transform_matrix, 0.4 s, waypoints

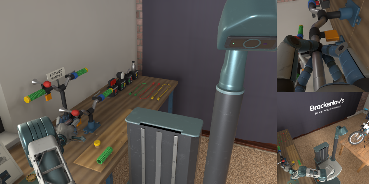R -383 -562 937, -92 -37 -10, 35 -71 -61, 18, tips 0 -26 157, 9 0 158, 0 11 158, -33 0 157. Base. Camera 384 158 1570, -83 -36 -42, -39 92 -2
matrix: -0.159 0.353 -0.922 -0.383 0.602 -0.705 -0.374 -0.562 -0.782 -0.615 -0.101 0.937; gripper: 0.018; thumb: 0.000 -0.026 0.157; index: 0.009 0.000 0.158; middle: 0.000 0.011 0.158; ring: -0.033 0.000 0.157
base: 0.000 0.000 0.000

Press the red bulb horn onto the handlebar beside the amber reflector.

matrix: -0.159 0.353 -0.922 -0.408 0.602 -0.706 -0.374 -0.561 -0.783 -0.614 -0.100 0.936; gripper: 0.003; thumb: 0.000 -0.023 0.156; index: -0.001 0.000 0.153; middle: 0.000 0.001 0.153; ring: -0.027 0.000 0.155
